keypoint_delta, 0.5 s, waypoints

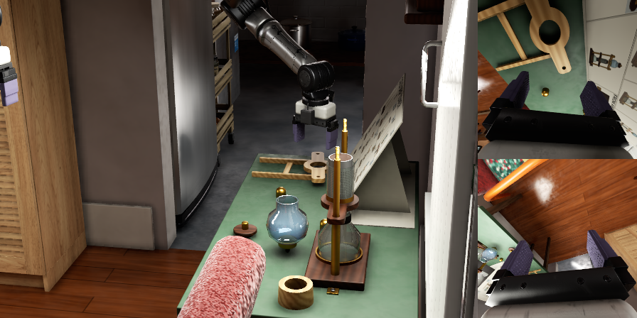R -532 466 1598, 0 100 0, -90 0 45, 94. L 182 722 1983, 0 100 0, 79 1 -61, 89. Base. Camera 845, -1 36 93, 100 3 0

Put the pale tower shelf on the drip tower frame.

R500500500 L514554563503500504497501495 B500500500
